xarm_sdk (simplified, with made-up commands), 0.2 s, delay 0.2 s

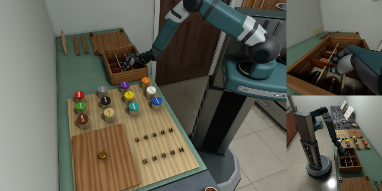R -94 -653 55, 35 -58 -73, -85 -53 2, 2, tips 15 37 125, 24 54 126, 7 54 126. Base. Camera 837 -307 767, -70 -17 -70, -24 97 1
arm.set_servo_cartesian([-93.9, -653.2, 55.1, 178.6, -42.9, -57.0])
arm.set_gripper_position(17)
arm.move_thumb(14.7, 37.1, 124.8)
arm.move_index(23.9, 54.0, 125.8)
arm.move_middle(6.7, 54.0, 125.8)
base.move(0.0, 0.0, 0.0)

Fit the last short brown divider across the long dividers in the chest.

arm.set_servo_cartesian([-93.0, -653.1, 51.8, 178.5, -42.8, -57.1])
arm.set_gripper_position(0)
arm.move_thumb(15.2, 41.3, 123.7)
arm.move_index(23.5, 52.3, 125.2)
arm.move_middle(6.2, 51.2, 124.7)
base.move(0.1, 0.0, 0.0)
